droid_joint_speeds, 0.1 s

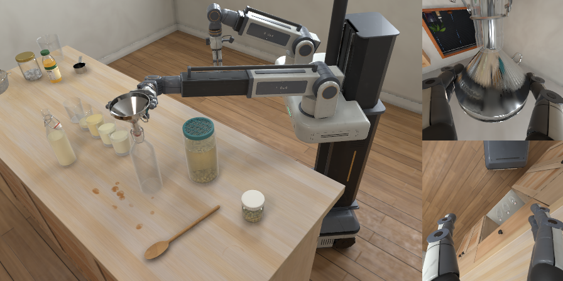R joints 0 113 5 0 -113 -90, 442 -170 1056, 0 0 -100, 0 100 0, 126, tips 0 -75 146, 12 74 147, -12 74 147. L joints 5 97 226 -106 -74 -8, 728 458 1278, 16 94 29, -99 13 9, 112, tips 0 67 146, 12 -57 147, -12 -67 147. Torso joints 623. Camera 481 1356 1899, 1 -75 -66, -100 4 -7

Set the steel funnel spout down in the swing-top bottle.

[0.00, 0.00, 0.000, 0.00, 0.00, 0.00, 0.00, 0.000, 0.000, 0.000, 0.000, 0.000, 0.000, 0.000, 0.000, 0.000, 0.00, 0.00, 0.000, 0.00, 0.00, 0.00, 0.23, 0.000, 0.058, -0.018, 0.000, -0.042, -0.010, 0.000, -0.044, -0.011, 0.000]
